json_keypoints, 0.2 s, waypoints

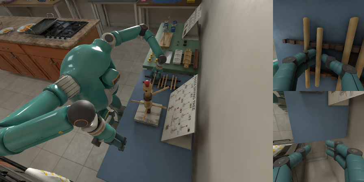R 368 -401 379, 18 1 -98, 98 0 18, 34, tips 0 -26 146, 12 25 146, -12 25 147. L 359 336 24, -25 -1 -97, 97 1 -25, 10, tips 0 14 145, 12 -13 147, -12 -13 147. Base. Camera 549 -512 902, -27 58 -77, 95 31 -10
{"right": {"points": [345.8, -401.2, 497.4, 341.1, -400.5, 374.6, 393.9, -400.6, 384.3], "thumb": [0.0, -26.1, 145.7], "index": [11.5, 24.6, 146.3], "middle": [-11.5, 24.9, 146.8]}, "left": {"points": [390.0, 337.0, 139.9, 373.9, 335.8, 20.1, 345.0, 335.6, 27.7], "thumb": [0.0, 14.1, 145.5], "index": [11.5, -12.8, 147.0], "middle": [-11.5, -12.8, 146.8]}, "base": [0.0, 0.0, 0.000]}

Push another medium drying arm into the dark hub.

{"right": {"points": [345.8, -401.2, 497.5, 341.3, -400.5, 374.7, 393.7, -400.6, 384.3], "thumb": [0.0, -26.0, 145.8], "index": [11.5, 24.3, 146.2], "middle": [-11.5, 24.3, 146.8]}, "left": {"points": [390.0, 337.0, 140.1, 369.2, 335.8, 21.5, 349.8, 335.7, 26.5], "thumb": [0.0, 13.1, 145.5], "index": [11.5, -11.8, 147.0], "middle": [-11.5, -11.9, 146.8]}}
